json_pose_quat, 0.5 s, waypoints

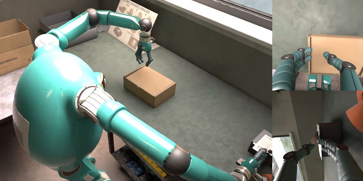R 551 -664 82, 100 4 -6, -6 1 -100, 10, tips 0 -16 145, 12 7 144, -12 17 147. L 533 105 143, -1 0 -100, 9 -100 0, 30, tips 0 24 145, 12 -23 147, -12 -23 147. Base. Camera -275 -849 982, 47 60 -64, 79 -62 0
{"right": {"position": [0.551, -0.664, 0.082], "rotation": [0.497, -0.521, 0.508, -0.472], "gripper": 0.010, "thumb": [0.000, -0.016, 0.145], "index": [0.012, 0.007, 0.144], "middle": [-0.012, 0.017, 0.147]}, "left": {"position": [0.533, 0.105, 0.143], "rotation": [0.001, -0.999, -0.046, 0.003], "gripper": 0.030, "thumb": [0.000, 0.024, 0.145], "index": [0.012, -0.023, 0.147], "middle": [-0.012, -0.023, 0.147]}, "base": [0.000, 0.000, 0.000]}

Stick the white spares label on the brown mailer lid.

{"right": {"position": [0.550, -0.662, 0.077], "rotation": [0.497, -0.523, 0.510, -0.470], "gripper": 0.021, "thumb": [0.000, -0.017, 0.145], "index": [0.012, 0.029, 0.149], "middle": [-0.012, 0.016, 0.147]}, "left": {"position": [0.534, 0.105, 0.143]}}
